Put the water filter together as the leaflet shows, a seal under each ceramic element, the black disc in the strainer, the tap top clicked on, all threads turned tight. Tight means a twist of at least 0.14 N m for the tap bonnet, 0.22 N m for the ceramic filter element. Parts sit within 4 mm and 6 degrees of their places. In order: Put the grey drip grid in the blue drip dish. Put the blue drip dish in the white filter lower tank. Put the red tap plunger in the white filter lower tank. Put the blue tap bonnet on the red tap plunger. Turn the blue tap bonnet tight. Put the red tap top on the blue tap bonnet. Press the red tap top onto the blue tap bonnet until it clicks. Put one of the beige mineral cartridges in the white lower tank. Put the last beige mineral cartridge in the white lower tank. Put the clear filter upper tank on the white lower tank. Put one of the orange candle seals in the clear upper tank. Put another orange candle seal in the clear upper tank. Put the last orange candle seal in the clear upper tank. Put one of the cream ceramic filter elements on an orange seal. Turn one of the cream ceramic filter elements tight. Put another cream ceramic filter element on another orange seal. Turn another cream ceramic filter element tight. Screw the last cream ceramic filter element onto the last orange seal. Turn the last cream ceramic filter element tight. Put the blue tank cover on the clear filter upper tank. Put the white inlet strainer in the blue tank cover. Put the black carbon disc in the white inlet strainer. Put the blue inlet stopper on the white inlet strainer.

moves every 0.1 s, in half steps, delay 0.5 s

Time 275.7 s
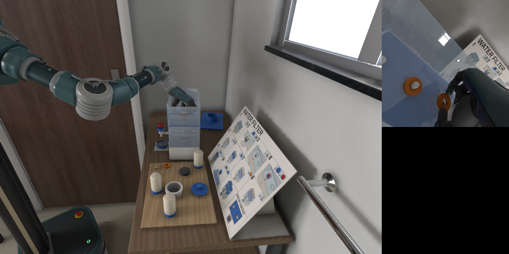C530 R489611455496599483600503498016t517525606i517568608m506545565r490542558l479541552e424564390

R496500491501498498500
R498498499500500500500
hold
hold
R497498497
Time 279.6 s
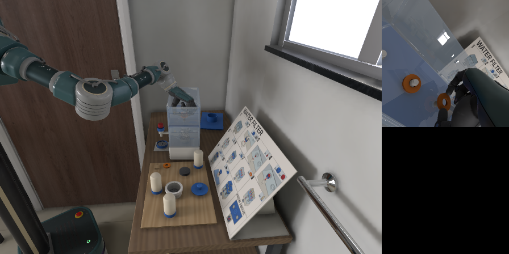C530 R489610454498598479600502502016t517525606i517568608m506545565r490542558l479541552e424564390

hold
R499494498
hold
hold
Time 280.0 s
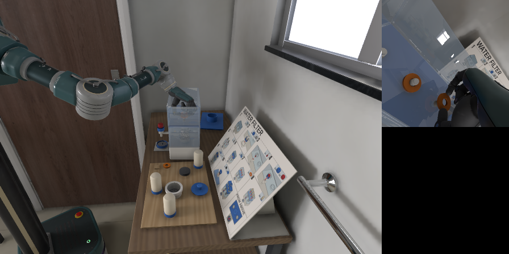C530 R489611453499597477600501502016t517525606i517568608m506545565r490542558l479541552e424564391

hold
R499494496502500501500
R499492498504500499500
R499492498504500499500
hold
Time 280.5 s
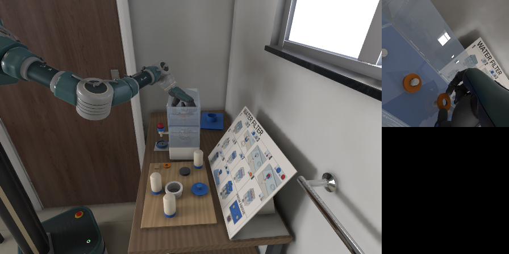C530 R489611454499597477600502502016t517525606i517568608m506545565r490542558l479541552e424564391

hold
hold
R498496499494506498500
R499496502486510498500
R499498504482512497500
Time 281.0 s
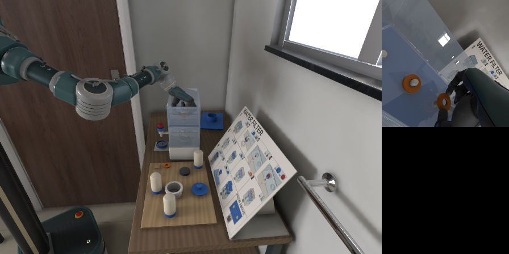C530 R489610454498598478600502503016t517525606i517568608m506545565r490542558l479541552e424564390

R497498503480512496500
hold
R495498503496502499500t500502499i500496499m500500501l500500501
Rt500501499i500497499m500499502r500500501l500500502
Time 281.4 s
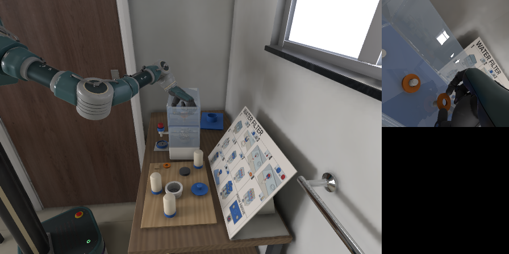C530 R489610454498597474600502499016t517525606i517568608m506545565r490542558l479541552e425564393

R498498501r500499502
Rl501499502
R495498503m500500501
R493502502
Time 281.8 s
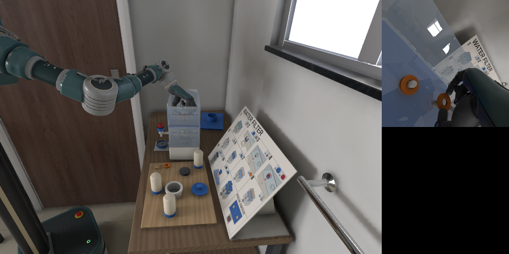C530 R489610453498594465600500493016t517525606i517568608m506545565r490542558l478541552e425564398

R494506500
R496508501
R498508501
R498508501
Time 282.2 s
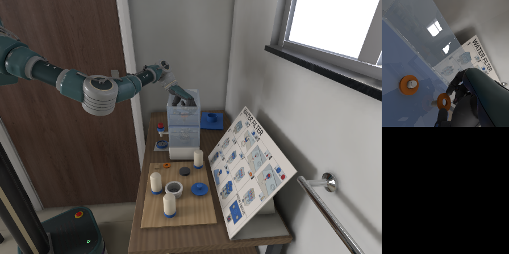C530 R489610454498594465600500494016t517525606i517568608m506544567r490541560l479540554e425564398

R498508499
R496510499
R496510499
R496510501
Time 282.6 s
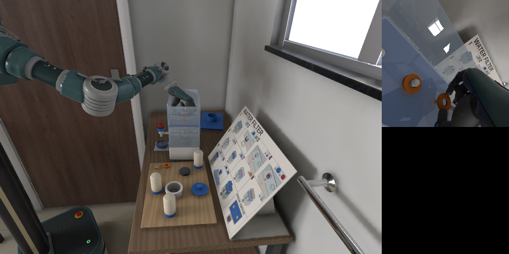C530 R489612454498594465600500494016t517525606i517568608m506544567r490541560l479540554e425565398

R498510501
R498498499
hold
hold
